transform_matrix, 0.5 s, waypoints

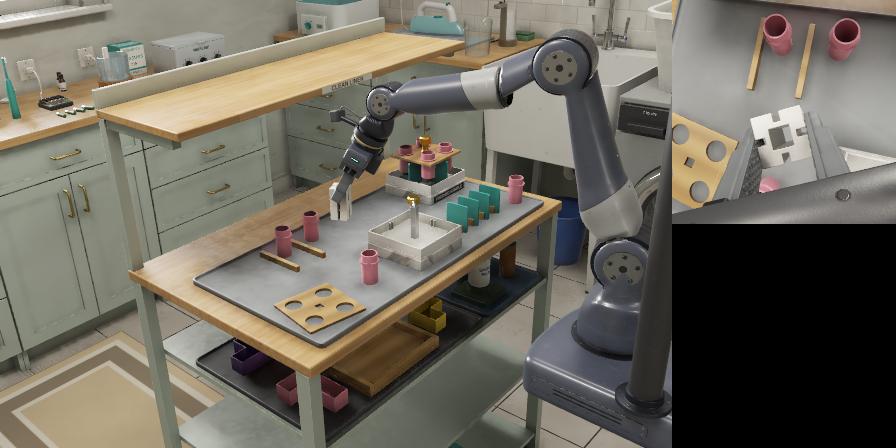R 593 172 175, 42 22 -88, 47 -88 0, 36. Base. Camera -414 1158 761, 65 -63 -42, -71 -70 -5
matrix: 0.777 0.471 0.419 0.593 0.415 -0.882 0.223 0.172 0.474 0.001 -0.880 0.175; gripper: 0.036
base: 0.000 0.000 0.000

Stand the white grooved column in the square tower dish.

matrix: 0.882 0.041 0.469 0.514 0.036 -0.999 0.019 0.034 0.470 0.000 -0.883 0.201; gripper: 0.027
